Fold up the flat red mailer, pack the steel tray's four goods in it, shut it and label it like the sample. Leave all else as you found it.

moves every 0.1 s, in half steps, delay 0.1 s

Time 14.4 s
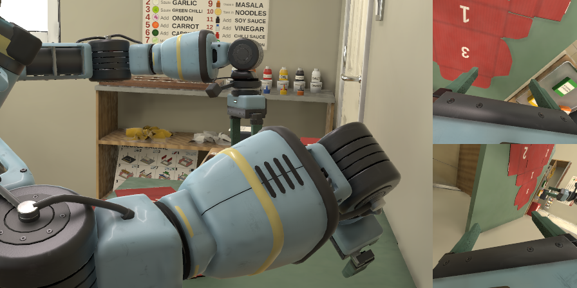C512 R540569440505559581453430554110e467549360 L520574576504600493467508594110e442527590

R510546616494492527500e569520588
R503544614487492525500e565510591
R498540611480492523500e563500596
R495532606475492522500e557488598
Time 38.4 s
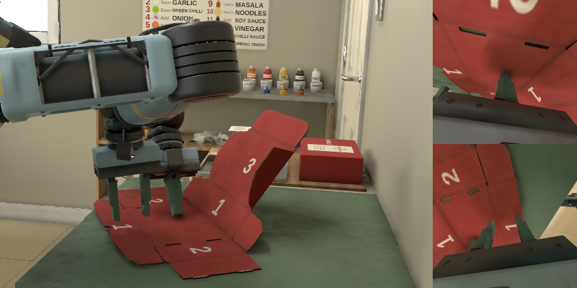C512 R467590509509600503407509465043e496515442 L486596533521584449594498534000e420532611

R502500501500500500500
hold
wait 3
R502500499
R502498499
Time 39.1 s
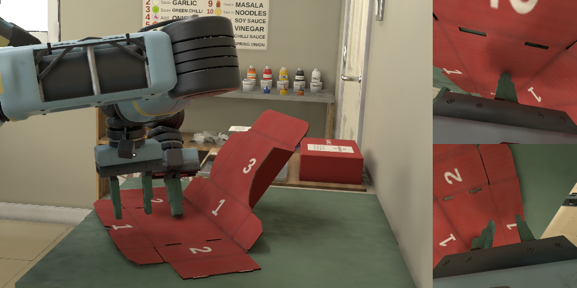C512 R467589509509600503407509465043e496514442 L486596533521584449594498534000e420532611

hold
hold
hold
R478514490500498500500
R456526480
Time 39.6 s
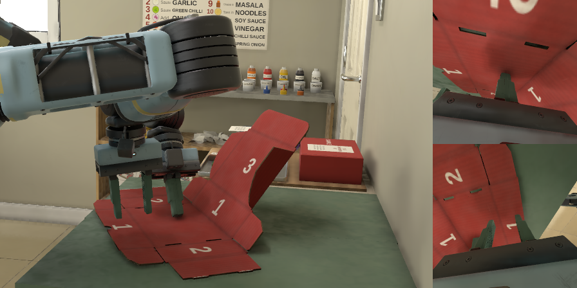C512 R467589509509600503407509465043e496514442 L486596533521584449594498534000e420532611

R461538483500498500500
R483540493
R500532500
R510520505
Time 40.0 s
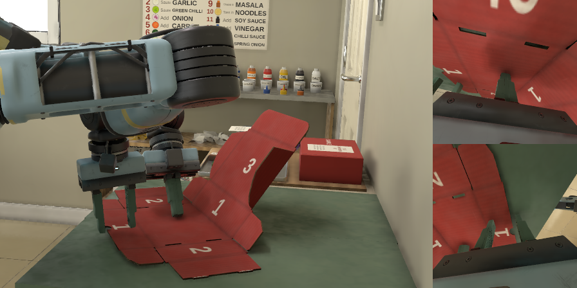C512 R460596506509600503407510464043e496518443 L486596533521584449594498534000e420532611

R519510507
R523504508
R521504508
R514502506
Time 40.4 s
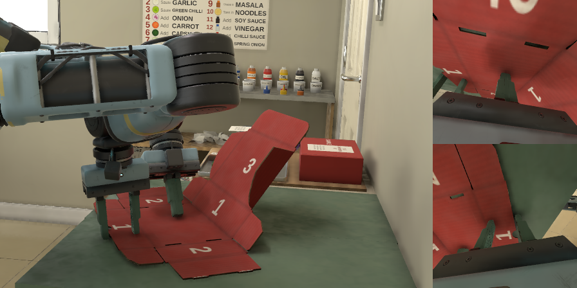C512 R462598507509600503407509464044e497520443 L486596533521584449594497534000e420532611

R514498504
R512494505
R512494505
hold
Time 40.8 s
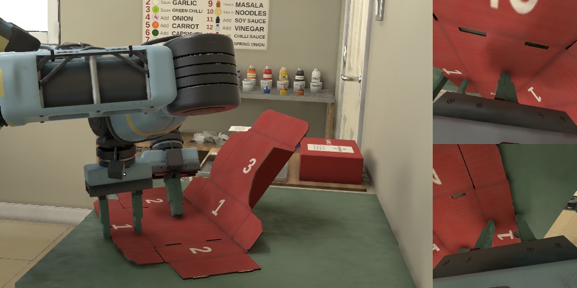C512 R463597507508600503407508464045e497520443 L486596533521584449594497534000e420532611

hold
R514496504
R514492506
R514492506e499484498
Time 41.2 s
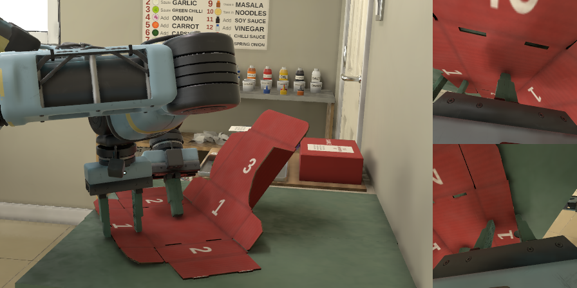C512 R463597507508600503407508464045e497519443 L486596533521584449594497534000e420532611

R514492506
R516492505
R516492505
hold
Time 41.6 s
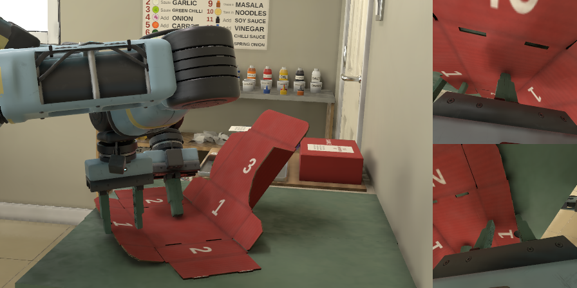C512 R463595507508600503407508464046e496517443 L486596533521584450594497534000e420532611

hold
hold
R517492507499500504500
R519488509496500514500
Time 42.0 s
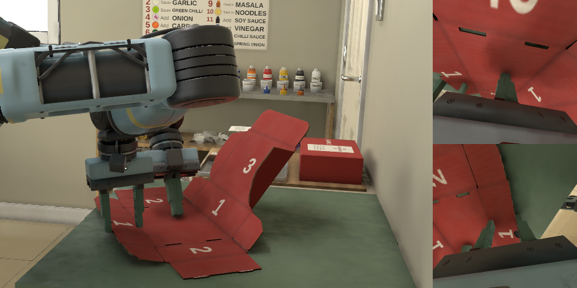C512 R463595507506600502407506463046e497517442 L486596533521584450594497534000e420532611

R521488508492502523500
R521490508490502528500
R522490510489502533500
R524492511489502533500
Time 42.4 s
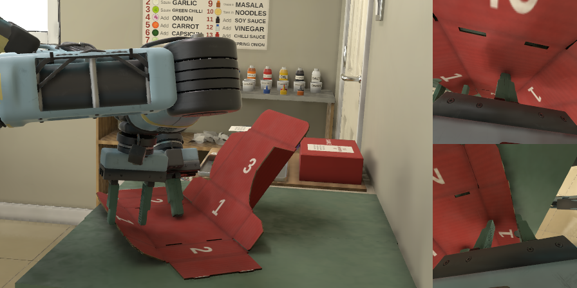C512 R464592507487599494408486464046e497520440 L486596533521584450594497535000e420532611

R526494511489502533500
R526496511488502531500
R524498511490502528500
R524500511493502525507e496518516
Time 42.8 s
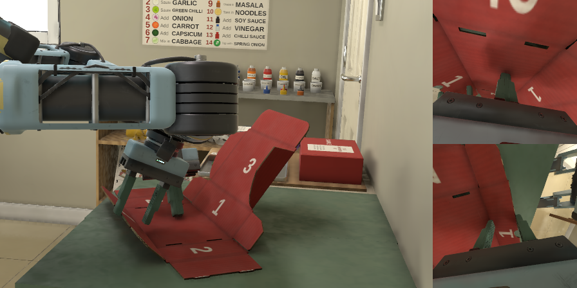C512 R466590508462591484415458467047e497527442 L486596533521584450594497535000e420532611

R522502510496502514500
R517506509
hold
hold
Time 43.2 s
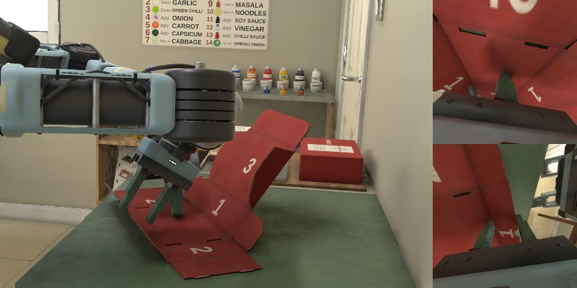C512 R468589509452585480421448468047e497530444 L486596533521584450594497535000e420532611

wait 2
R503514503513502467500
R493516498524502441500
R489516497529502431500
R486514496524502436500
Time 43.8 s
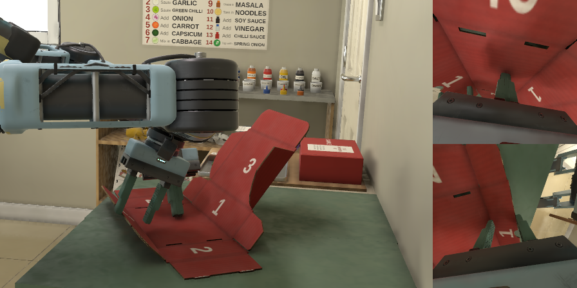C512 R466590508470595488412468465046e497524441 L486596533521584450594497534000e420532611

R481510493518502451500
R477510492514500464510e489462524
R479522492511498476500e491482526
R486530494507500481496
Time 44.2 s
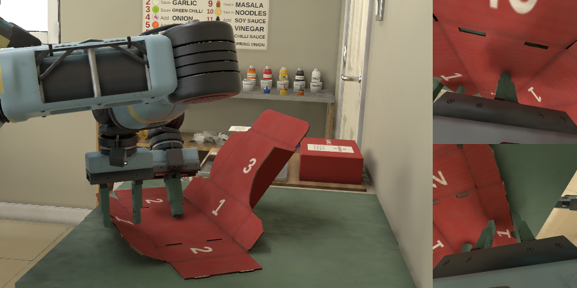C512 R462593507508600503407508464047e496515443 L486596533521584449594497534000e420532611

R493522498503500491500
R498508501
hold
hold
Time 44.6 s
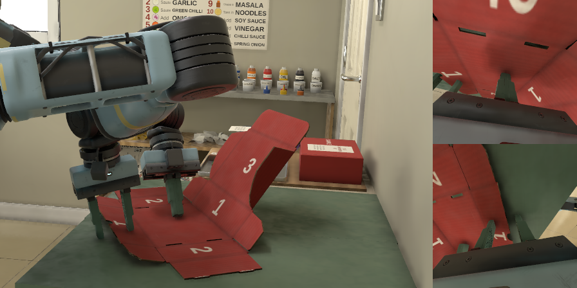C512 R460597506517598507408518465044e495515446 L486596533521584449594497534000e420532611

hold
R514502504500500500500
R526502509499500498500 L489536497
R530496510501500496500
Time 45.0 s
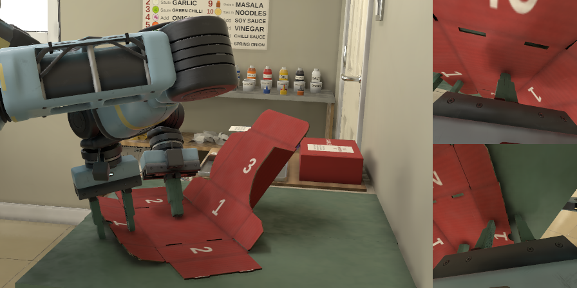C512 R461597506517598507408518465043e495515446 L486596533521584449594497534000e420532611

R526488509503500495500
R524478509503500495500
R526472511
R533470513501500498500 L489536497502502508500
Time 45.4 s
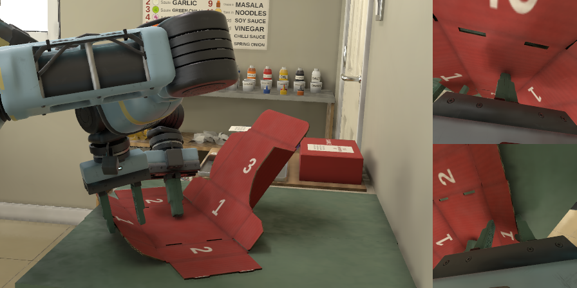C512 R465594508520598508409521464045e495513445 L486596533521584449594497534000e420532611

R538470514
R535470512499500502500
R537472512498500507500
R542480514498500507500e501492489
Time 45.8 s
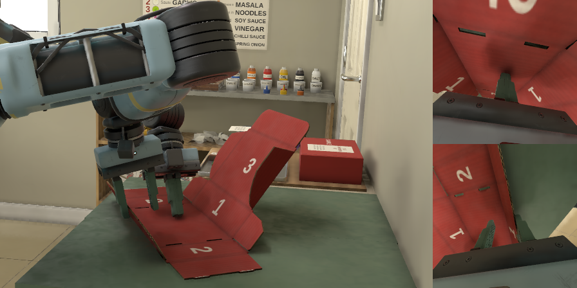C512 R471587510518598507409520464044e495510442 L486596533521584449594497534000e420533611

R545492518e501498496
R548504519e501506502
R545514518e502514501
R542520514e501510504
